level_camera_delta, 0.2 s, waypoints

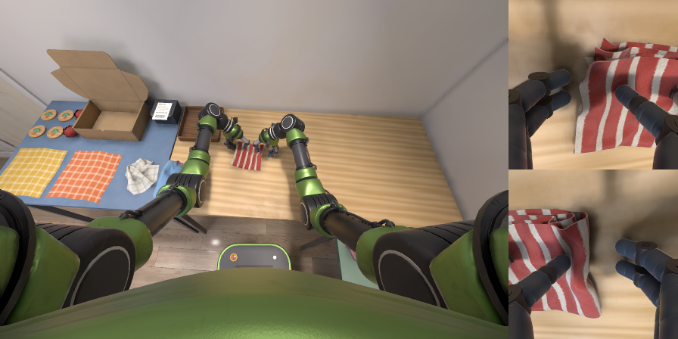R 49 803 505, -14 99 0, 97 14 -20, 44, tips 0 -31 145, 12 30 147, -12 30 147. L -78 802 534, 14 99 0, 97 -14 -20, 44, tips 0 31 145, 12 -30 147, -12 -30 147. Base. Head 0 63. Camera 829, 0 89 45, 100 0 0

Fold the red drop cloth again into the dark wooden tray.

R504500500500500496501t500499500i500500500m500500500 L494500500500500505501t500501500i500500500m500499500 B500500500 E502500
